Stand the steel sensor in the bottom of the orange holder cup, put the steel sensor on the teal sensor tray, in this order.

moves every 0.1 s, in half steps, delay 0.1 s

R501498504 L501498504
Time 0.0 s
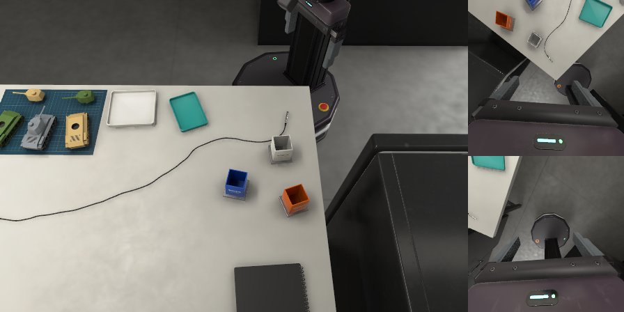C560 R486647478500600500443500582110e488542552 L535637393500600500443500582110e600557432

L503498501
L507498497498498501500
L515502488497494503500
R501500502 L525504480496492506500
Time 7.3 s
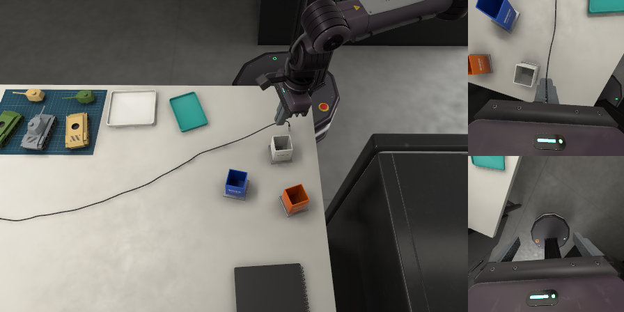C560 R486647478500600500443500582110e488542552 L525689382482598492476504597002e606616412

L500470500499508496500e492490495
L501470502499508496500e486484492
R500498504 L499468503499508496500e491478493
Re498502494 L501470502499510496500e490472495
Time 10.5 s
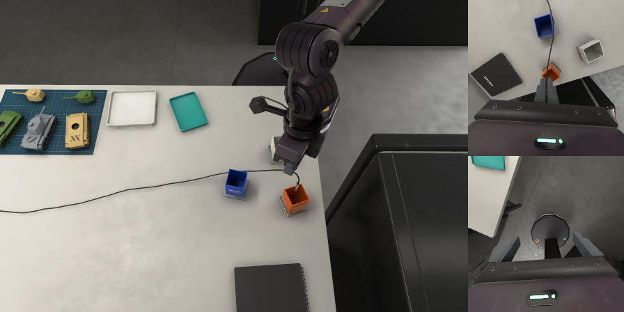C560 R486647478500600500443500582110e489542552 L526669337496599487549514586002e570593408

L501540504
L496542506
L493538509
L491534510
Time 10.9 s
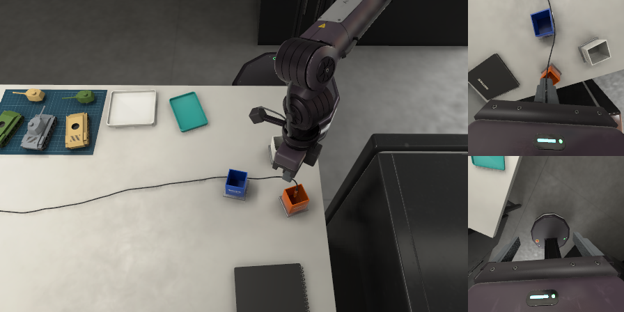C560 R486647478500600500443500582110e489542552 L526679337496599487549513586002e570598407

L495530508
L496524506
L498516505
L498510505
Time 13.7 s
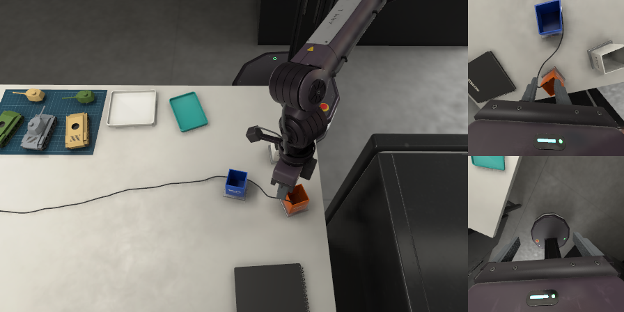C560 R486647478500600500443500582110e489542552 L526687333496599487541513590034e563604407

L512506498499486503500
L507502502501492502500
hold
hold
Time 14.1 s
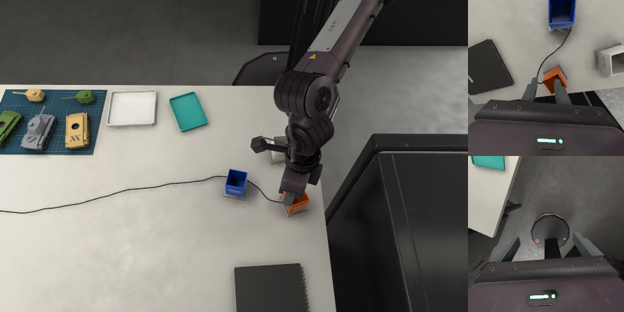C560 R486647478500600500443500582110e489542552 L528688331496599487533514594034e562606407

hold
hold
hold
L503498507
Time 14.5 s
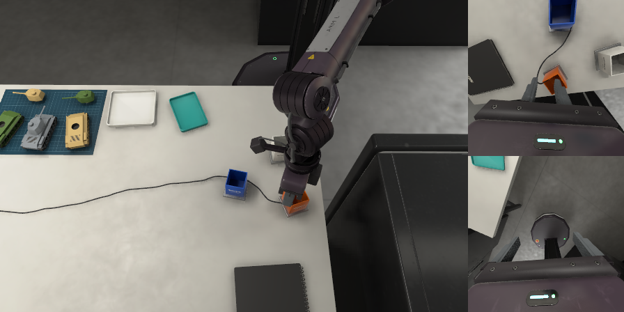C560 R486647478500600500443500582110e489542552 L528688331496599487533513594034e562606407

hold
L503496507
hold
hold
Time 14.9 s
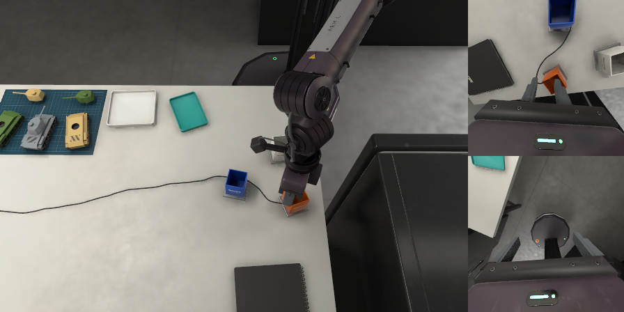C560 R486647478500600500443500582110e489542552 L528688331496599487533513594034e563605407

hold
hold
L500504489500496500500e447526511
L495506474500492500500e408550523
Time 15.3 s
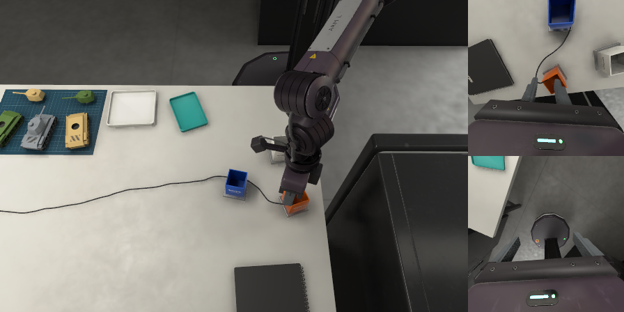C560 R486647478500600500443500582110e489542552 L528688331496599487533513594034e563605407

L486506480498494501500e429550520
L490506491498494501500e469536514
L502504499e491518505
Le496508500
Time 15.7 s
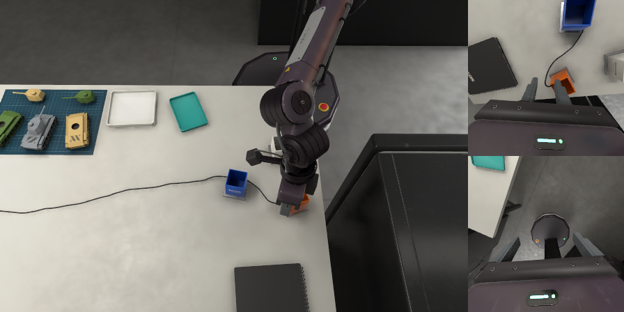C560 R486647478500600500443500582110e489542552 L526690326497599487528513595034e550614411

hold
L501498508
hold
L500498506500500500466
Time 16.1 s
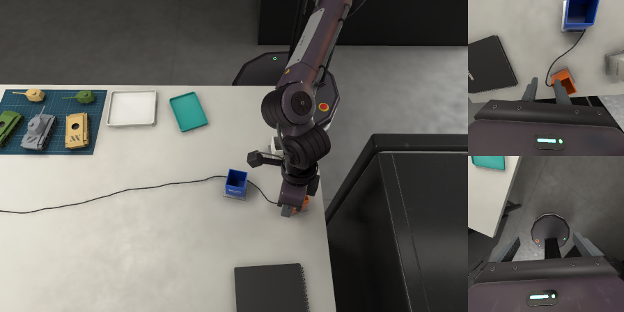C560 R486647478500600500443500582110e489542552 L526690325496599487527514595034e549614411

hold
hold
hold
hold
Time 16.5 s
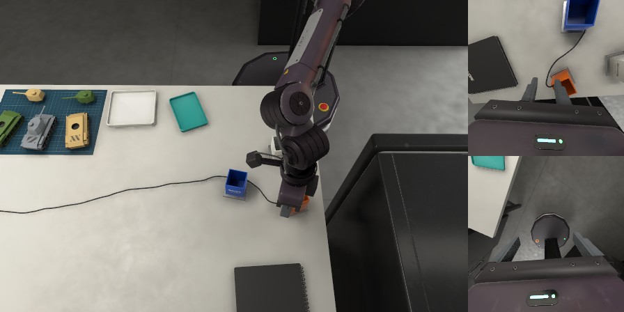C560 R486647478500600500443500582110e489542552 L526691325496599487527514595034e549615411

hold
hold
hold
L503494509
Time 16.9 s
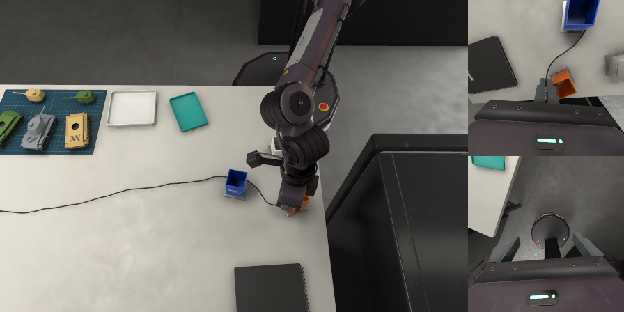C560 R486647478500600500443500582110e489542552 L526691325496599487527514595002e549615411

L504482518e514474493
L505464526e532452488
L506442534e548444484
L505428537e551448488
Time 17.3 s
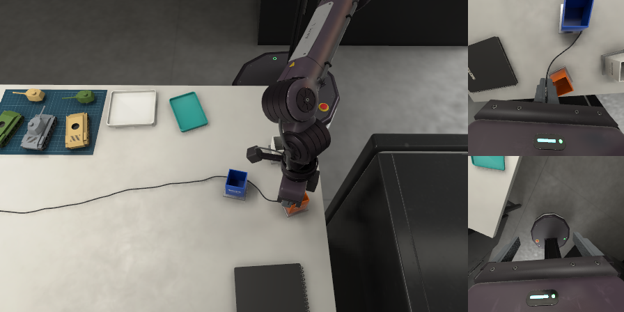C560 R486647478500600500443500582110e489542552 L526687327496599487527514595002e554608409

L504432528e530462495
L504448518e505474502
L502472510
hold
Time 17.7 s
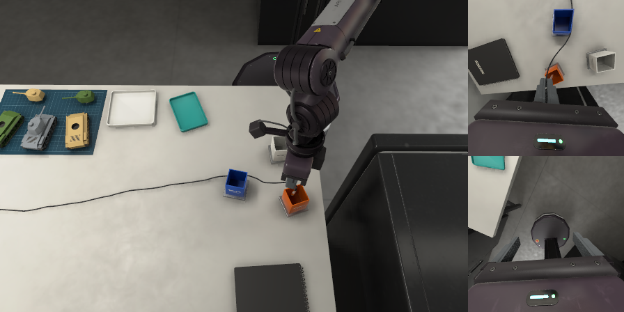C560 R486647478500600500443500582110e489542552 L527673332496599487527514595002e563598408

hold
hold
hold
hold
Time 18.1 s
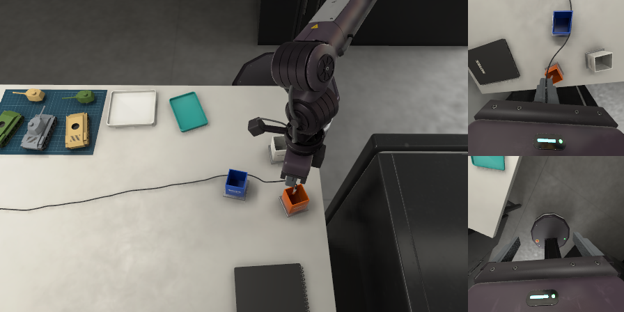C560 R486647478500600500443500582110e489542552 L527672332496599487527513595002e562597408

hold
hold
hold
hold
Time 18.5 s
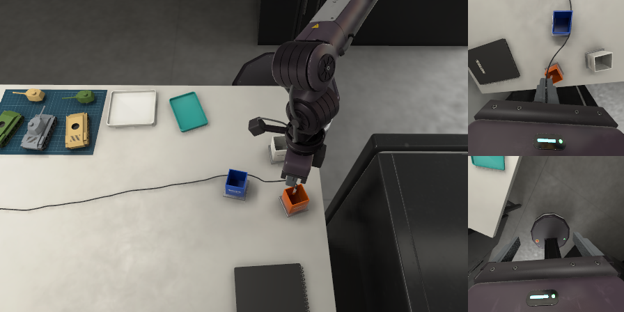C560 R486647478500600500443500582110e489542552 L527672332496599487527513595002e563597408

L489496523501484502500
L475496541503468501500
L460496558504464500500
L450496572504464500500
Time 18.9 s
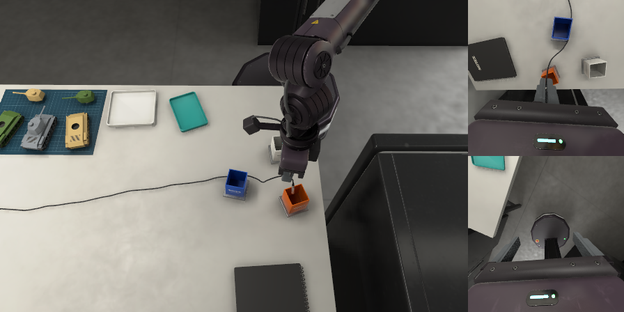C560 R486647478500600500443500582110e489542552 L523672337498599488512512599002e565596408

L444494578504462500500e494492502
L441494582505462502500e487486505
L440496584505464502500e479482508
L440498584505464502500e471484509
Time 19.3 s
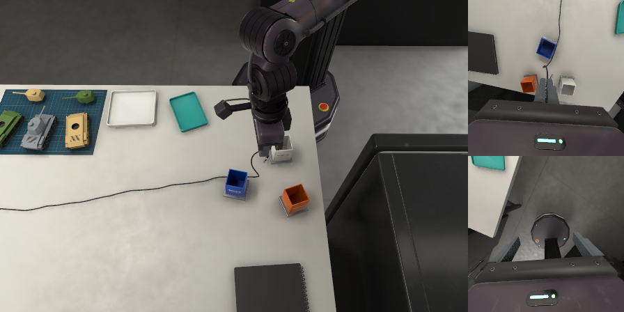C560 R486647478500600500443500582110e489542552 L511672352500600490486509599002e565594408

L439496582505462502500e467486510
L439496582503462503500e466486511
L439496582503462503500e464488513
L439496582503462503500e461490515
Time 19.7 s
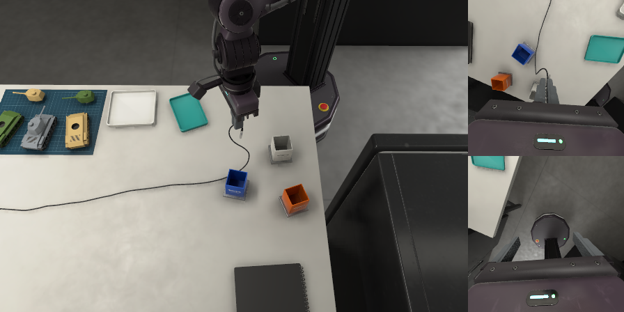C560 R486647478500600500443500582110e489542552 L497671370500600493459506591002e560590410

L439496582504462505500e459488515
L441498582504462505500e458488518
L441504582503462503500e452496520
L442512579501464504500e453506517
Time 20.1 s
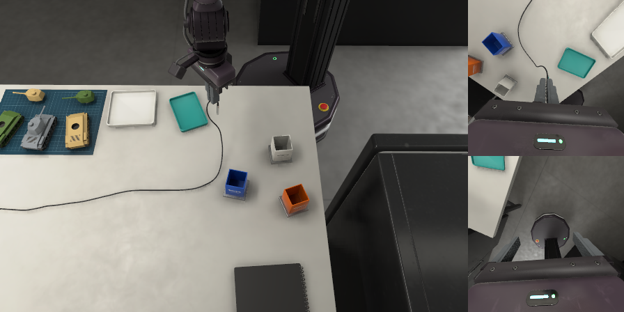C560 R486647478500600500443500582110e489542552 L483671387499600496434503575002e553587413

L445528571502464506500e457522512
L455544562502462506500e463528509
L468554546502462506500e470536505
L480552531502464506500e481536501
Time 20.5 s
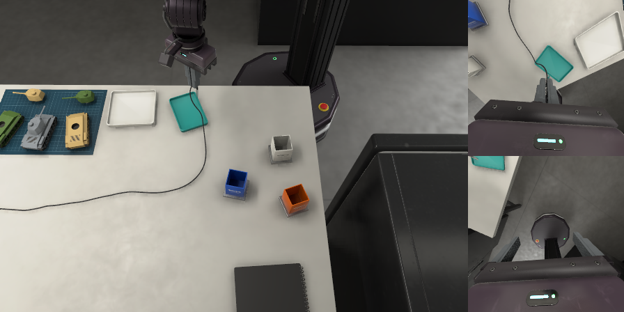C560 R486647478500600500443500582110e489542552 L471678403497600497415500553002e544590416

L489546517500462506500e489534498
L494538507500466504500e493546494
L490528485499480503500e485540501
L486522463
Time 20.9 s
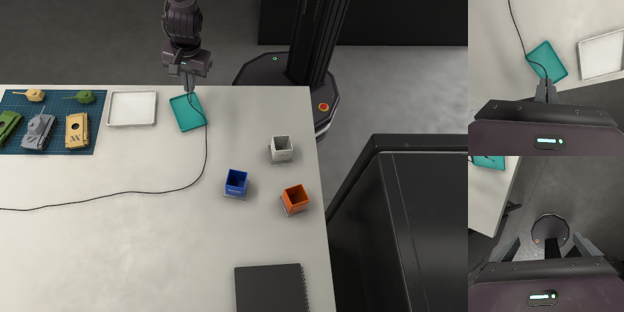C560 R486647478500600500443500582110e489542552 L467689407495600496404496528002e542599415

L483522455
L483526459
L487530464
L491532469
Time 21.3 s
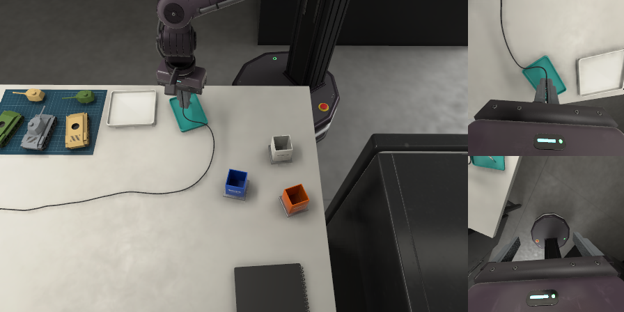C560 R486647478500600500443500582110e489542552 L463694397495600496403496525002e536604418

L491532476
L494530483
L497526491
L499518496
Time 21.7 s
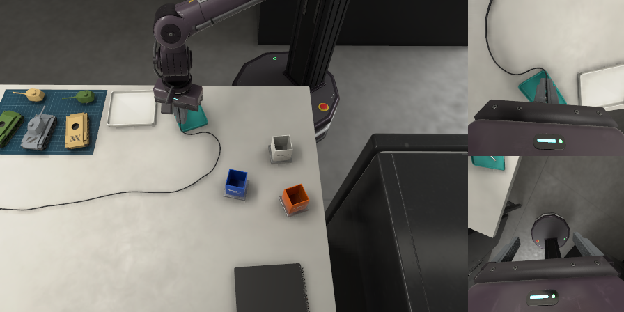C560 R486647478500600500443500582110e489542552 L461702391495600496403496525002e531610422

L502508499
hold
L501498504
hold
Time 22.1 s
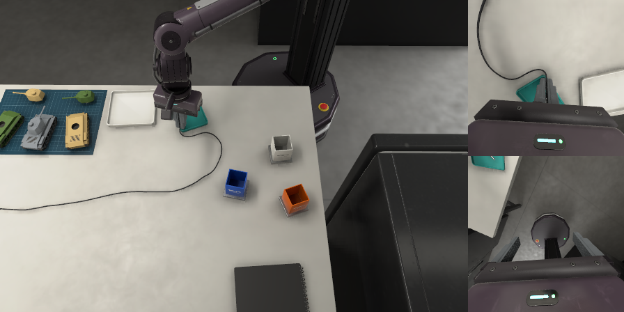C560 R486647478500600500443500582110e489542552 L461705390494600496403496525002e529612423

hold
L503498503
hold
hold
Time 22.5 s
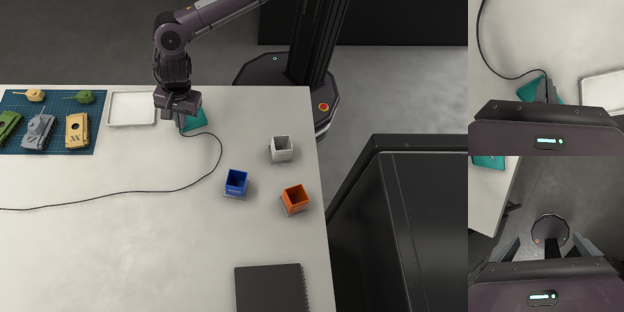C560 R486647478500600500443500582110e489542552 L461705390494600496403496525002e529612423

hold
hold
hold
hold
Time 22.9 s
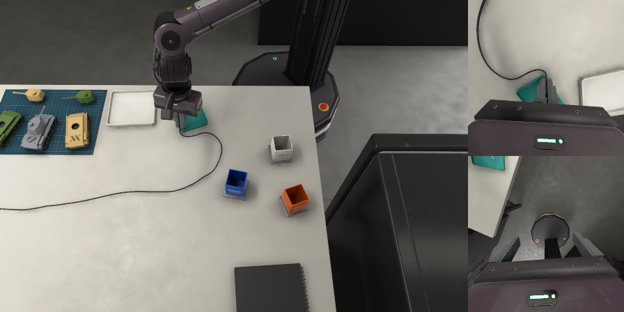C560 R486647478500600500443500582110e489542552 L461705390494600496403496525002e529612423

hold
L501498504500498500518
hold
hold
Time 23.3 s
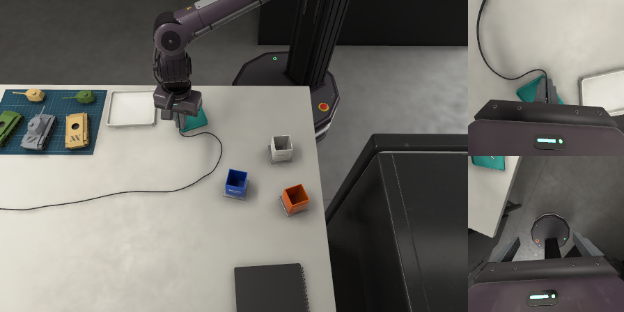C560 R486647478500600500443500582110e489542552 L461705390494600496403496525002e529612423

hold
hold
hold
L503494503
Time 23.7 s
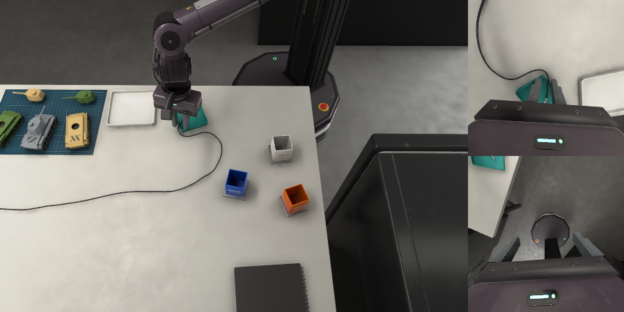C560 R486647478500600500443500582110e489542552 L460705390494600496403496525020e529612423

L503480503
L503460503
L503440503
L501428504
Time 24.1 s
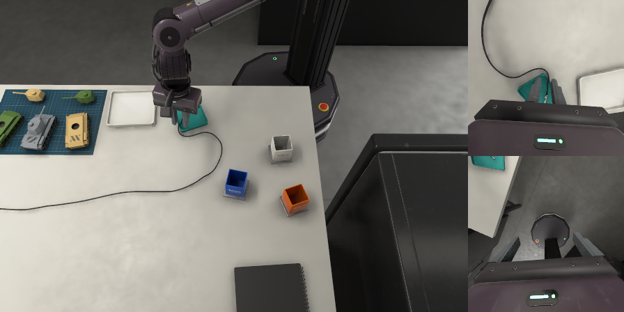C560 R486647478500600500443500582110e489542552 L461701390494600496403496525020e530609422

L501428504
L502432506
L504444505
L503458503
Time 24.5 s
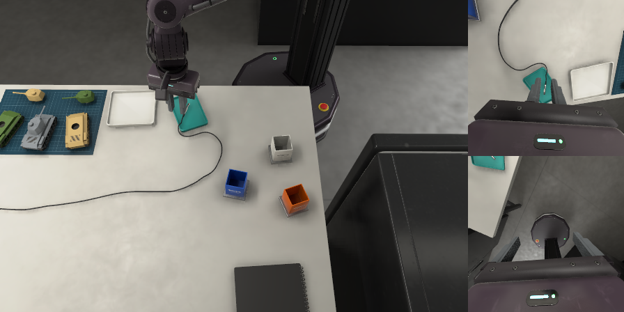C560 R486647478500600500443500582110e489542552 L461686390494600496403495525020e532602421

L501476504
hold
hold
hold
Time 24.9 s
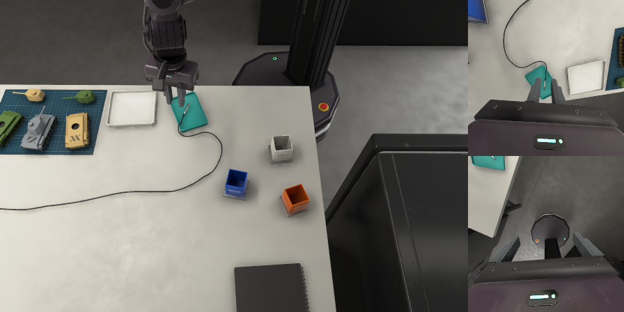C560 R486647478500600500443500582110e489542552 L461680390494600496403496525020e532599421

L503498503
hold
L503498501
L503498501
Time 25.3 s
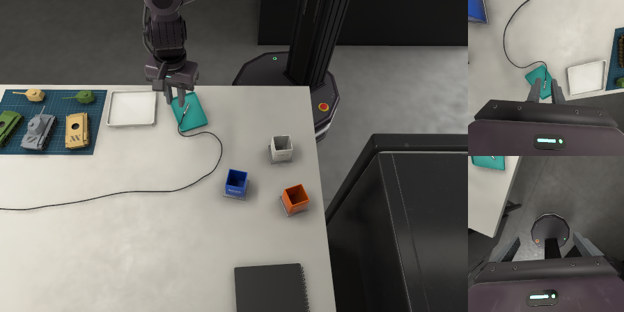C560 R486647478500600500443500582110e489542552 L461680390495600496403496525020e532599421

hold
hold
hold
hold
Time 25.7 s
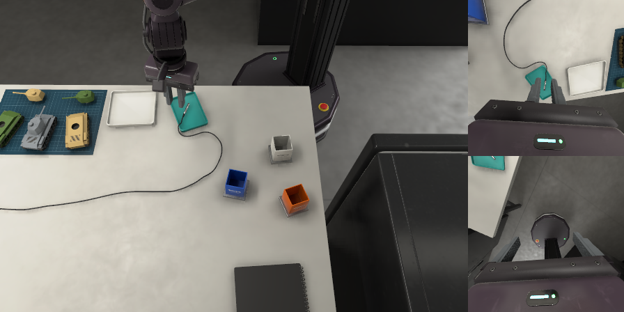C560 R486647478500600500443500582110e489542552 L461680389495600496403496525020e532599421

hold
hold
hold
hold
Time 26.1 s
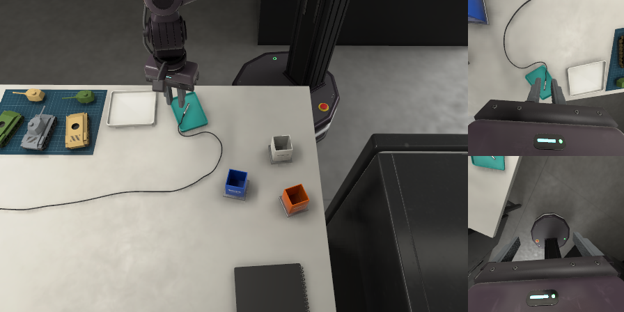C560 R486647478500600500443500582110e489542552 L461680389495600496403496525020e532599421

hold
hold
hold
hold
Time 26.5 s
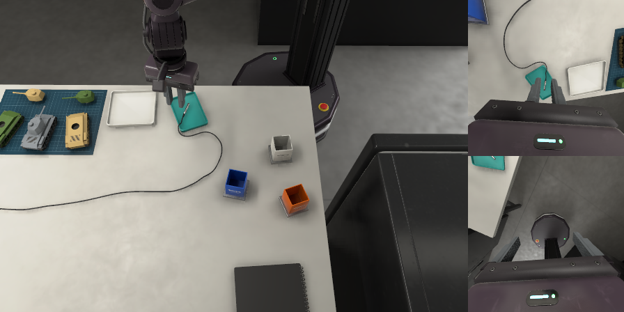C560 R486647478500600500443500582110e489542552 L461680389494600496403496525020e532599421

hold
hold
hold
hold
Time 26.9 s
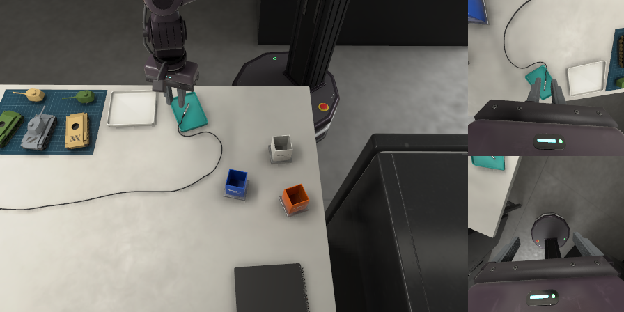C560 R486647478500600500443500582110e489542552 L461680389494600496403496525020e532599421

done
